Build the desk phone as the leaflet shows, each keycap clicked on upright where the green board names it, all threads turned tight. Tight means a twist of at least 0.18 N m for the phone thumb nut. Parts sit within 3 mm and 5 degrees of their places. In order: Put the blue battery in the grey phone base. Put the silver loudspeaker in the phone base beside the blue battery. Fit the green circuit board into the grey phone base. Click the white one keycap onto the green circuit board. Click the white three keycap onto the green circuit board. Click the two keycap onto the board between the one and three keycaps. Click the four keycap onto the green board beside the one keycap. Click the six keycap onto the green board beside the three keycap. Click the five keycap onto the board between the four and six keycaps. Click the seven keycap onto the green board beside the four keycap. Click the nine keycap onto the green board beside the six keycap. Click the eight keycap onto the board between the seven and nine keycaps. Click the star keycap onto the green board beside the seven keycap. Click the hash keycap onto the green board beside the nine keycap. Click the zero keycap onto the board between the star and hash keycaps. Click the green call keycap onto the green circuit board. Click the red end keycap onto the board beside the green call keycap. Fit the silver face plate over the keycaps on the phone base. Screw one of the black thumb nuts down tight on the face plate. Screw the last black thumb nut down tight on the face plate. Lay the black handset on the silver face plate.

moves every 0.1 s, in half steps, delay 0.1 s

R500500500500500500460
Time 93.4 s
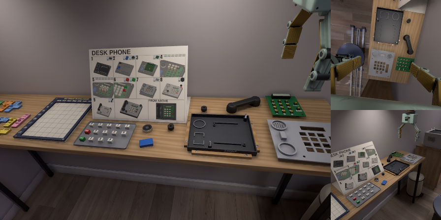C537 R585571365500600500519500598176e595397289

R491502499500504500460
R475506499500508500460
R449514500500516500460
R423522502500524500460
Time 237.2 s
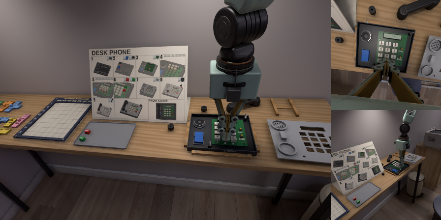C537 R539618359500600500598500481000e558426315

hold
R500498500
R495480501500498500517
R470458504500490500500
R442446508500482500500
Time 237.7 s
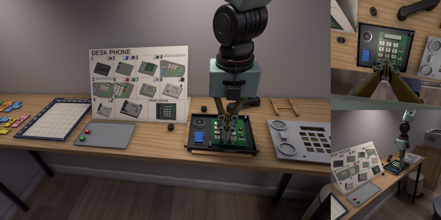C537 R538616359500600500598500482001e559425314

R412464512500472500500
R395488513500466500500
R388502514498464499500
R385500515500466500500
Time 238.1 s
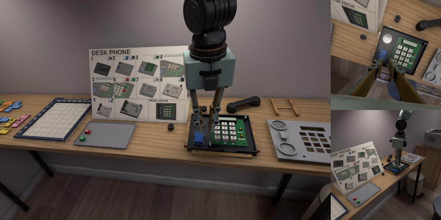C537 R520610362501600500600499503023e551423308

R387500516501466503500
R388500514501464503500
R387502516501464503500
R385500515500466504500
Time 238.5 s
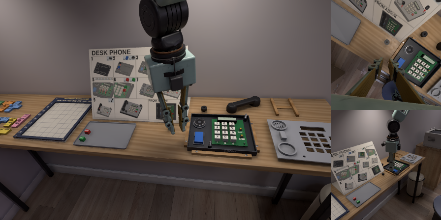C537 R496610365502600500596498528023e537430307

R387502516501466505500
R389502517501464505500
R387502516502464504500
R387502516501464503500
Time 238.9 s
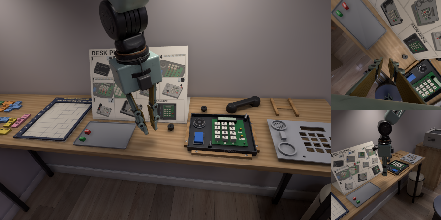C537 R473610368502600499586499552023e525438306

R388502514501466503500
R387502516501466505500
R387500516501466505500
R388502514502464504500
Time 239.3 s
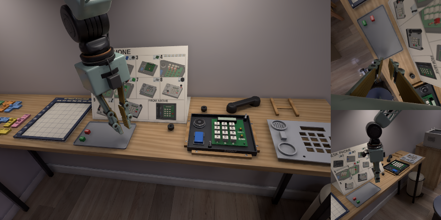C537 R449610371502600499570499572023e513450305

R387502516502464504500
R387502516501464505500
R389502517501466505500
R390506515502466504500
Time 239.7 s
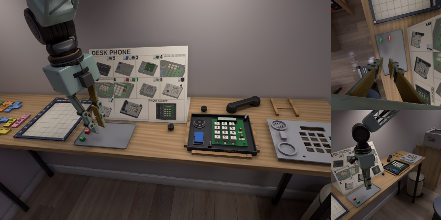C537 R426609374502600499549500587023e501464305

R402524513502470504500
R423542513501476505500
R456546509501486505500
R483536506
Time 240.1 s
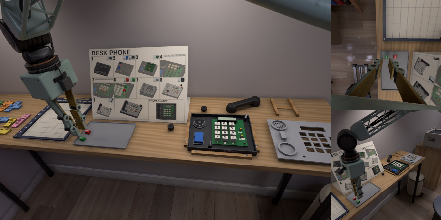C537 R407615376502600499530501595023e490485306

R496516502
hold
R500502500
hold
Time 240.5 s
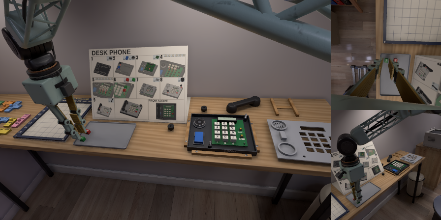C537 R406618376501600499530500596023e489489306

hold
R502500501
hold
R502500501
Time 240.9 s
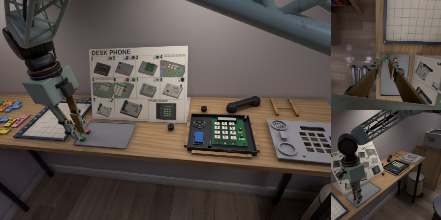C537 R406618376500600500530500596023e489488306

hold
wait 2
R499508502
R499516502500498500500
R501524503
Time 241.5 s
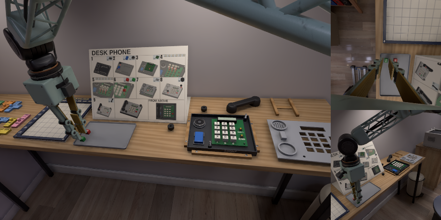C537 R406619377500600500530500596023e489488306

R502522501
R500516500
R500510500
R500504500
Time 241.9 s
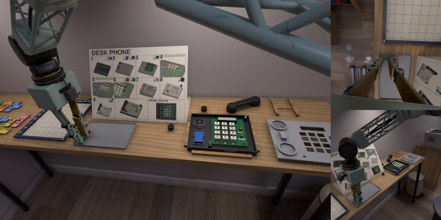C537 R406623377500600499529500596023e488491307

hold
R500500500502500501477
hold
hold
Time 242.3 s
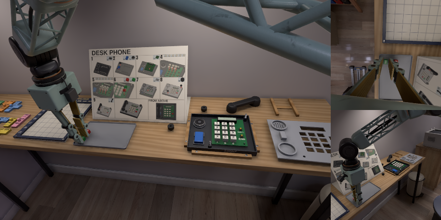C537 R406624377500600500529500596023e488491307

hold
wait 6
R498500499
hold
hold
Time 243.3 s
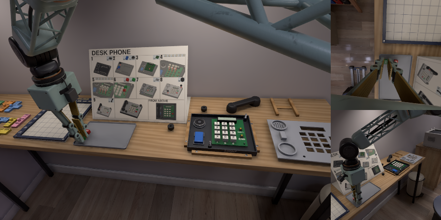C537 R406624377500600500529500596014e488491307

hold
R500484500
R503464499
R517436498
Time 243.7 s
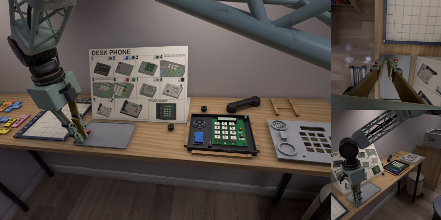C537 R406622377500600500529500596014e488490306

R538426499498498499500
R571444497
R599476497
R613500496497498498500
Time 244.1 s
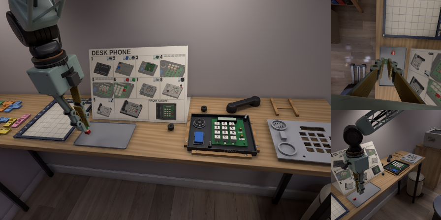C537 R417610376499600501528499596014e494474305

R616498495498498496500
R614498494498498496500
R614500494499498495500
R616500495
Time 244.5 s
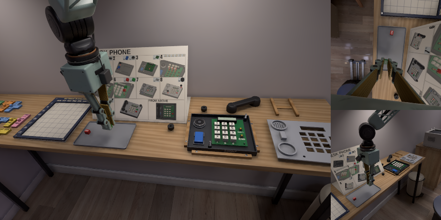C537 R441610375498600501527500596014e507457306

R616498495498498496500
R614500494498496496500
R614500494
R613500496
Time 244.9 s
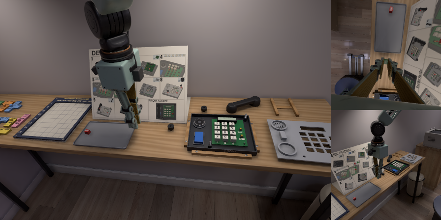C537 R465610374498600501525500597014e520445308

R613500496498498496500
R613500496
R613500496498498496500
R613498496499498495500
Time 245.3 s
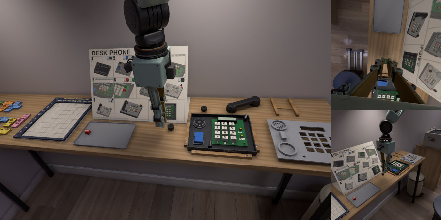C537 R489610373498600501524500597014e532436310

R614500494499496495500
R616500495
R615500497499498497500
R613500496
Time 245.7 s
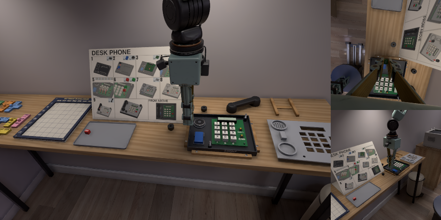C537 R513610372499600501521500598014e546430312

R613500496498498496500
R613500496
R613502496498498496500
R611504495500498496500
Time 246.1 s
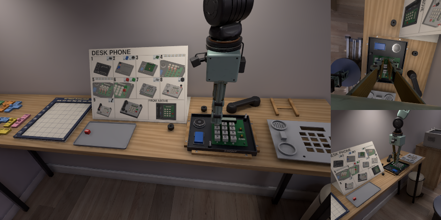C537 R537610371499600500520500598014e560425314

R601510496500498496500
R570520499
R537526500
R511522502
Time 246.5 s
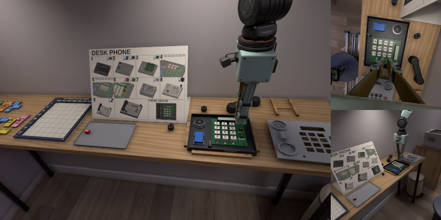C537 R555612371499600500519500598014e572423317

R502510501
hold
hold
R500512500
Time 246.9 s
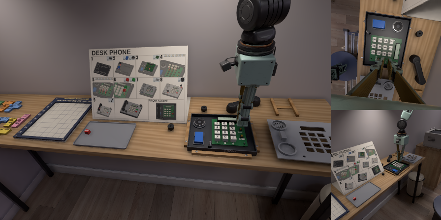C537 R555614371500600500519500598014e571425319

R500522500
R502522501
R501514498
R501512498
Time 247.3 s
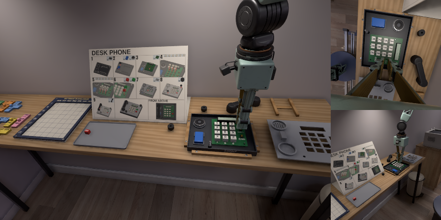C537 R556618371500600500519500598014e571427321

R500514500
R500514500
R500514500
R499514502
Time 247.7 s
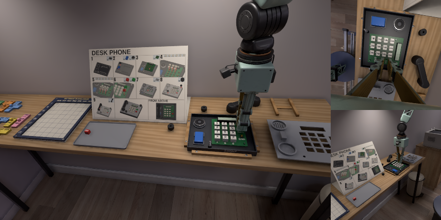C537 R556620371500600500519500598014e571429322

R499514502500500500500
hold
hold
R499508502
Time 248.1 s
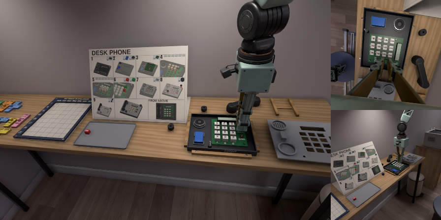C537 R556620371499600500519500598014e571429322

R499504502501500498510
R500502500500500500506
hold
hold
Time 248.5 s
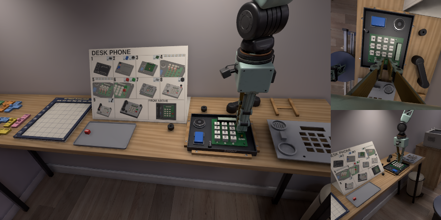C537 R556620371500600500519500598019e571429322

R497496501
R499482502
R495466501500500500503
R468452503
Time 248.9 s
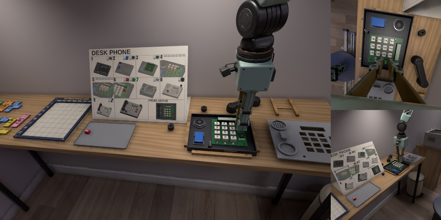C537 R555618371500600500519500598020e571428321

R437452505500502500500
R409468510
R395488511498502499500
R386502513500502500500
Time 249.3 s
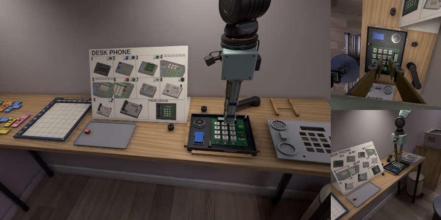C537 R541609372500600500520500598023e565424315

R385502512499502502500
R386500513501502503500
R386502513501504503500
R386502510
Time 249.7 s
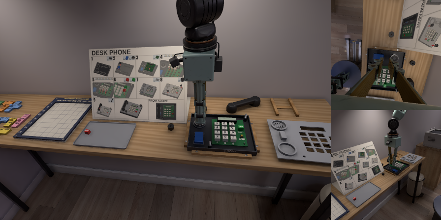C537 R517610375502600499522500598023e551429314

R387500511
R385502515501502505500
R386502513501504505500
R387502511
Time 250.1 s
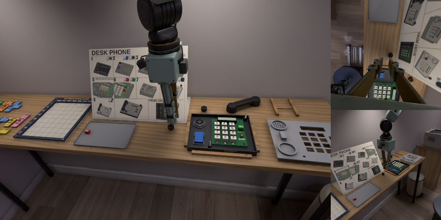C537 R493609377501600499524500597023e537436313

R386502513501502503500
R386502513
R386502513502502504500
R386502513502502504500
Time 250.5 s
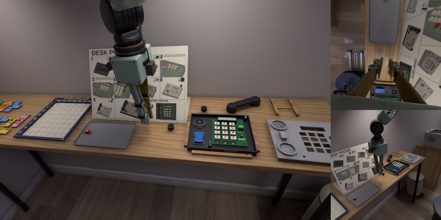C537 R470610380502600499526501597023e524445312

R388502514502504504500
R386504513
R387502511501502505500
R386502513501502505500
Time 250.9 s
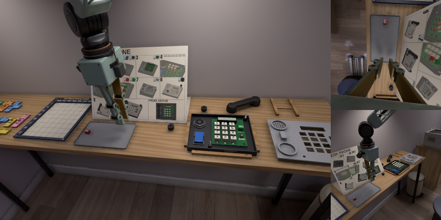C537 R446609382502600499528500596023e512457311

R385502515502502504500
R385504515502502504500
R388506514502502504500
R401524512502504504500
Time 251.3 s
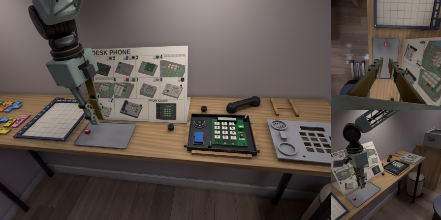C537 R422609385502600499529500596023e500474311

R418540510
R451546509
R483538506
R498520503503500506500
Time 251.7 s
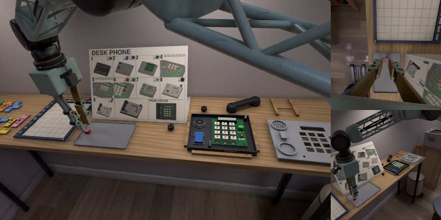C537 R408616386503600499531500595023e490497311

R501508503
hold
hold
hold
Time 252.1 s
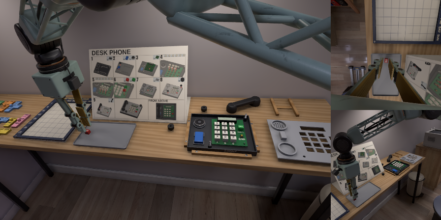C537 R408618386500600500531500595023e490496311

R501508503
R501518503
R501524503
R499522502
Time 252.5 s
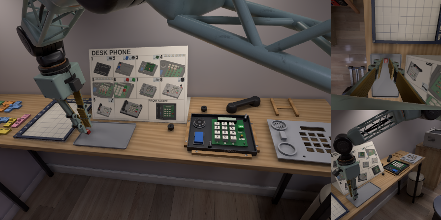C537 R408621387500600500531500595023e490497311

R499516502
R500512500
hold
hold
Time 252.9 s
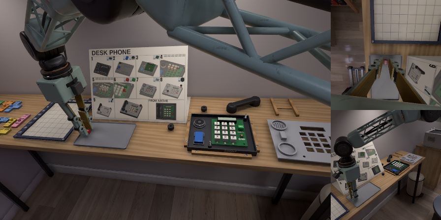C537 R408624387500600500531500595023e490499312

hold
R500502500500500500477
hold
hold
hold
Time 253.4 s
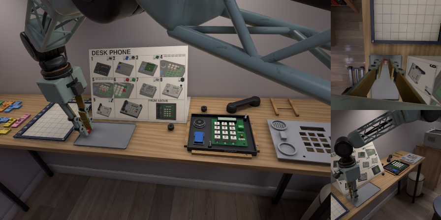C537 R408624387500600500531500595018e490499312

hold
hold
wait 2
R500482500
R503464499
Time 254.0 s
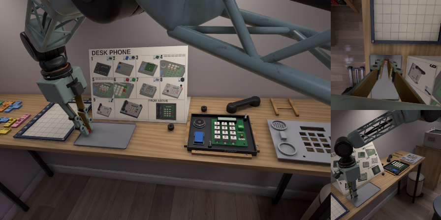C537 R408624387500600500531500595014e490499312

R517436498
R535426495498498499500
R567442488
R592476484498498499500
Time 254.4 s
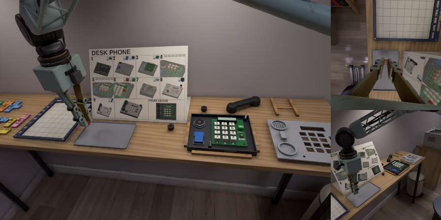C537 R413611386499600501530499595014e493487310

R608498481498498499500
R610496481
R612496482498498496500
R610498481496496495500
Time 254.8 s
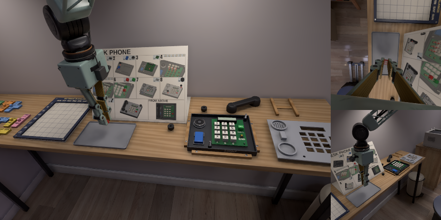C537 R435610382498600502529499596014e505464309

R612498482
R612500482497498494500
R611500483499496495500
R609500482
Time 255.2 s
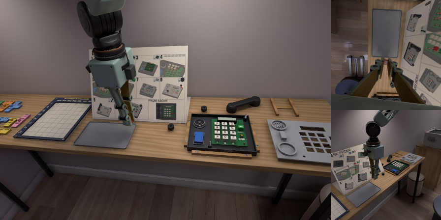C537 R459610378498600501527499596014e517450309

R609498482498498496500
R609500482498498496500
R611500483498498496500
R612500482498498496500
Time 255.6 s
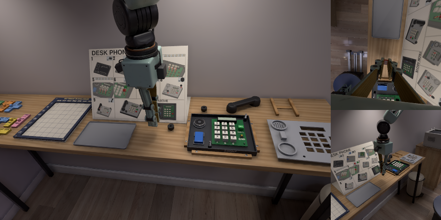C537 R482610374498600501525499597014e529439310

R610498481498496496500
R610500481
R611500483498498496500
R611500483498498496500
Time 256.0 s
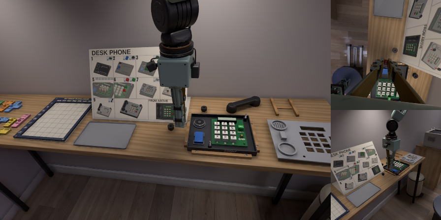C537 R506610370498600501523500597014e542430310

R611500483498496496500
R610500481
R610500481
R609500482500498496500
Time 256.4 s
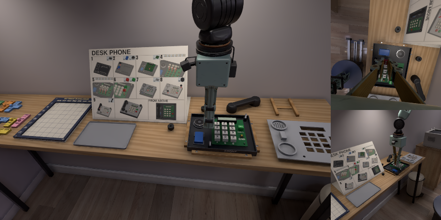C537 R529610367498600500521500598014e555424311

R608504484
R601510485498498496500
R571518490498498496500
R537528496
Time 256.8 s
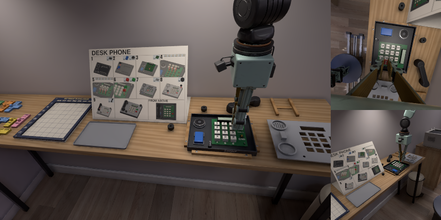C537 R551611363498600500519500598014e568420313

R512522500
hold
R500500500
hold
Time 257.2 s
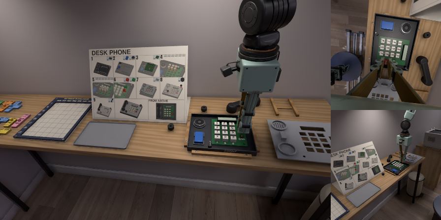C537 R554614362500600500519500598014e570422316

hold
hold
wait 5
R498510499
R498518499
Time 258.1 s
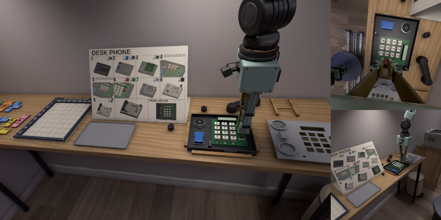C537 R554614363500600500519500598014e570423316

R499520502
R499514502
R499510502
R500508500
